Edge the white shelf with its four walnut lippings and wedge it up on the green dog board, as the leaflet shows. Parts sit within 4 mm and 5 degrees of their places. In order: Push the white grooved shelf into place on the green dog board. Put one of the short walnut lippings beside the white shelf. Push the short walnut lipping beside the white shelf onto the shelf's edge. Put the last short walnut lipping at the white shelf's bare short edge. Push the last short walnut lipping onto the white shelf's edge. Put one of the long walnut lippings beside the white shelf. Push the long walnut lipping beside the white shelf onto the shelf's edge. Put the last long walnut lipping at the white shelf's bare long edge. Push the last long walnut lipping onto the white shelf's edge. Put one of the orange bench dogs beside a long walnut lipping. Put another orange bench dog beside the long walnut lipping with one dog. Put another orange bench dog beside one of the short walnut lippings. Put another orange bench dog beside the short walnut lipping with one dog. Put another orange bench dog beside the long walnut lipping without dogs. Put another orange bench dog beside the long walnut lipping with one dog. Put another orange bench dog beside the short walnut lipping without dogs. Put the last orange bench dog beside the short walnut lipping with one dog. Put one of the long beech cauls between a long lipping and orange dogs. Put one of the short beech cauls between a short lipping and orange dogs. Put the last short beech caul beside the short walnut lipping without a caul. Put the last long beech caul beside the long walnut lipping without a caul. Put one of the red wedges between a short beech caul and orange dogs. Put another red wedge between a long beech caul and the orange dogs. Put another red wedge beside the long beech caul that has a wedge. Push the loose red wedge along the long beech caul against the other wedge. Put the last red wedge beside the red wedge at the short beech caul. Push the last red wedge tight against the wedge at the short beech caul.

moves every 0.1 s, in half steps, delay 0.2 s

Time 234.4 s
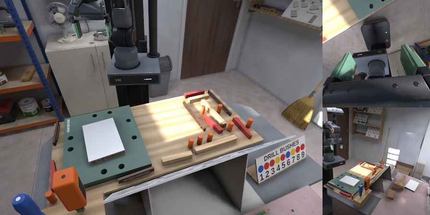C539 R441556420499600500400499492094e450508505

hold
B504500504
B515500513
B531501526
R502502494 B545502539
B554502547
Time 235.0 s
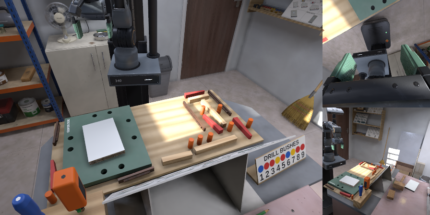C539 R445555414499600500401499489094e451508499

B559503550
B561503552
B558503549
B550502540
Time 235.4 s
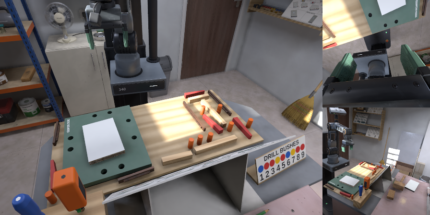C539 R466555391499600500403499475094e459508476

B538501530
B523501518
hold
hold
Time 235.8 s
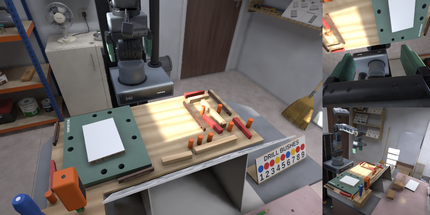C539 R481556376499600500406499466094e466508461

hold
hold
hold
hold
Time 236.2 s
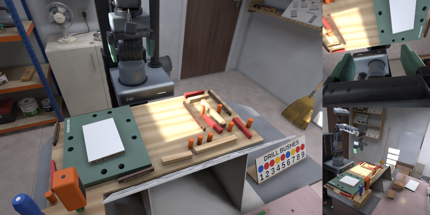C539 R481555376499600500406499466094e466508461

hold
hold
R489514493500508500500
R477530484500518500500
R460554469500530500500
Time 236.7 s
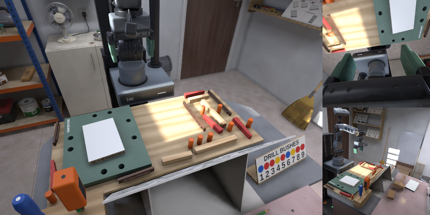C539 R481556376499600500406499466094e466508460

R449570458500542500500
R438586451500550500500
R433592448500554500500
R430596445500556500500
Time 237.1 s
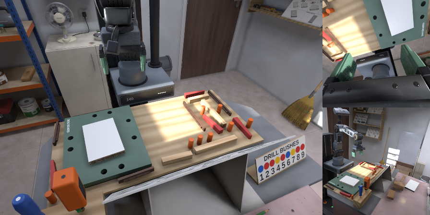C539 R472568370499600500401499490094e466509453

R430596445500556500500
R430596445498556501500
R429598447498556501500
R433602448500554502500
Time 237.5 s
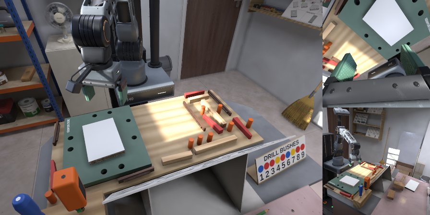C539 R459585360500600501403500524094e463512442

R436602451500550500500
R447598457498542501500
R457590466498534501500
R476570479498520501500
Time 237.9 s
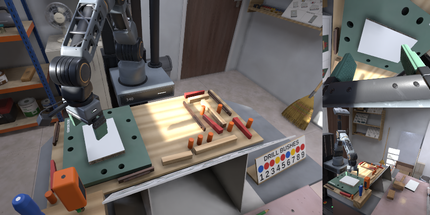C539 R444609348500600501421499562094e456523422

R490546489498508500500
R497522497
hold
hold
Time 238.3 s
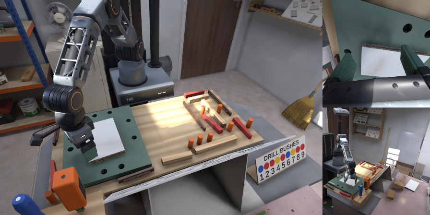C539 R439622345500600500430500571094e454528416

hold
hold
R502518499
R502534500500498502500
R502546500
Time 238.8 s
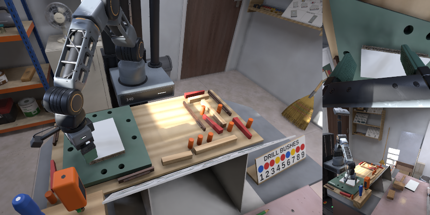C539 R439622345500600500430500571094e454528417

R500542502
R501528511
R502512517500502498500
R501500521500504500500
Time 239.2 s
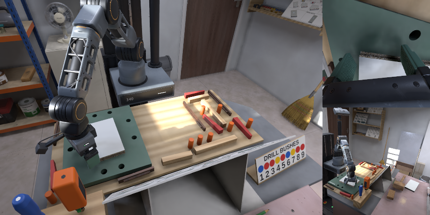C539 R439631345499600500429500570094e454531413

R500500523500506500500
R500500523500506500500
R499500520500506500500
R498500514502504500500
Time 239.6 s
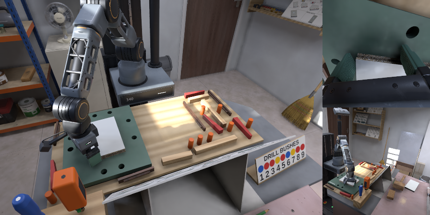C539 R439632348499600499431500572094e454529415

hold
hold
hold
R501500504
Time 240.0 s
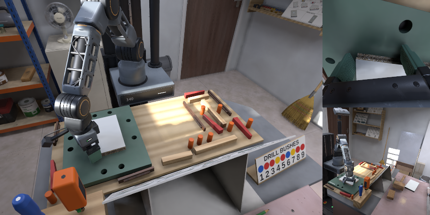C539 R439632351499600500433500574094e454528417

R500500506500502500500
R500500508
R500500508500502500500
hold
R500502502
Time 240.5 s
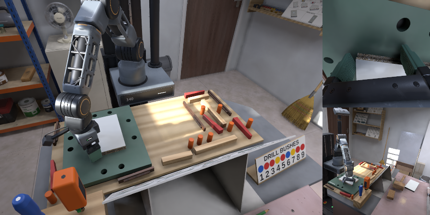C539 R439632353499600500434499575094e454527417

hold
hold
R499498496
R498494493
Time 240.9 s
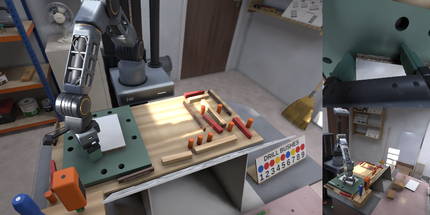C539 R439632353499600500434500575094e454527417

R496482493
R497468495
R494458499500496500500
R486456505500488500500
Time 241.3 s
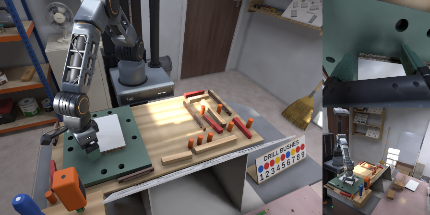C539 R439628352499600500434500575094e454527418

R462464519500470500500
R439474538500450500460
R416486553500432500460
R404492560500420500460
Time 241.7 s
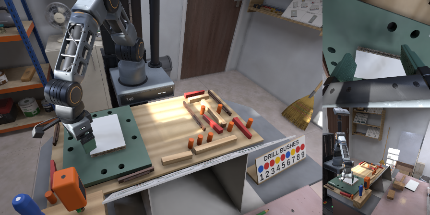C539 R431621356499600500420500560094e452523424

R397500562500416500500
R397504564501416502500
R407510557501424502460
R424516548500434502460
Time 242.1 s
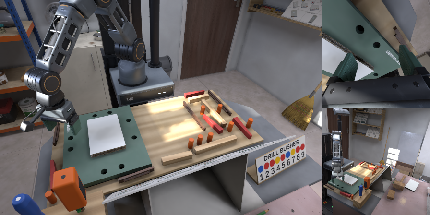C539 R411620369500600500400500505078e444521430

R448524532500456500460
R473524518502478500465
R490516506501492502500
hold
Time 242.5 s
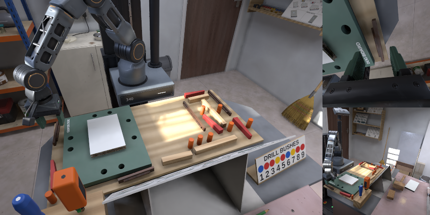C539 R399624376500600500404500472046e438522431

hold
R500500498500500500500
hold
hold
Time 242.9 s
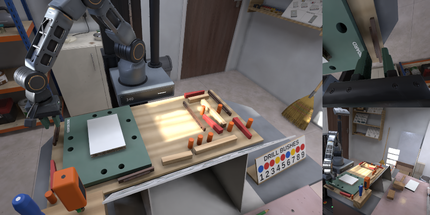C539 R399625376499600500404499471025e438522431

R502516500
R502532500
R500548500
R498550500
R500540500
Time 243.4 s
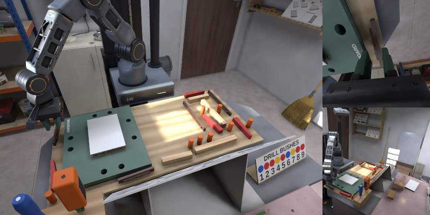C539 R399628376499600500404499471025e437523430

R500524500500500500484
R500510500
R500504500
R500502500
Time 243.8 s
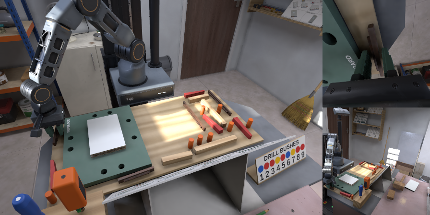C539 R399637376499600500404499471025e435527426

hold
hold
hold
hold
